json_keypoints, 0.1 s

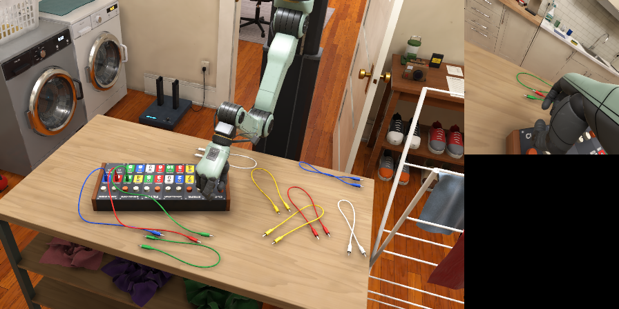R 729 -68 89, 4 7 -100, 97 -24 3, 12, tips 22 34 129, 23 79 130, 8 52 89, -14 48 80. Base. Camera 1662 220 993, -77 -20 -60, -30 95 6
{"arm": {"points": [723.8, -76.1, 208.5, 713.2, -64.1, 88.4, 744.7, -71.9, 89.3], "thumb": [22.1, 34.1, 128.8], "index": [23.2, 78.8, 130.3], "middle": [7.7, 52.4, 89.5], "ring": [-13.7, 48.0, 80.1]}, "base": [0.0, 0.0, 0.000]}

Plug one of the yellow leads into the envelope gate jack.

{"arm": {"points": [726.3, -56.4, 204.6, 716.6, -32.1, 86.4, 745.6, -47.5, 85.4], "thumb": [22.6, 34.0, 128.3], "index": [23.0, 79.3, 130.4], "middle": [7.6, 52.5, 89.7]}}
